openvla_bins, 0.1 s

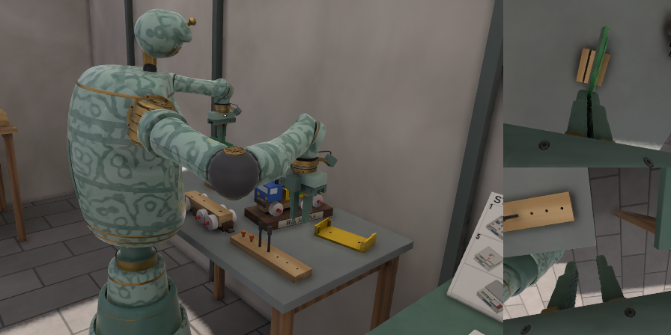R 119 119 1061, -4 95 31, 70 24 -67, 26. L -126 -115 1800, -3 95 30, -77 17 -61, 3. Base. Camera 658, 4 -95 -31

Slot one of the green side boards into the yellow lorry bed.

128 128 128 128 128 128 60 128 128 128 128 128 128 0 131 115 128
